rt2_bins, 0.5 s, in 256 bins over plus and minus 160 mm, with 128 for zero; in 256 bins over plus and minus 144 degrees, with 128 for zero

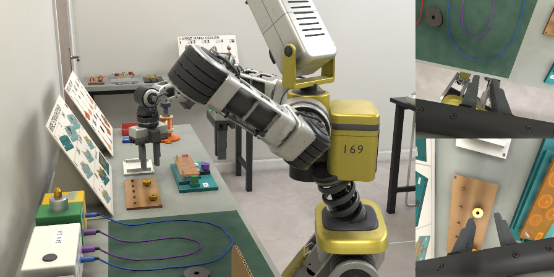R 507 -179 898, -1 0 -100, -69 -73 1, 35. L 243 98 1031, 0 0 -100, 35 -94 0, 21. Base. Camera 51 1285 1413, 18 -94 -28, -98 -18 -1

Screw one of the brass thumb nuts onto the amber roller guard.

0 134 134 110 128 128 129 174 128 128 128 128 128 128 207 128 128 128
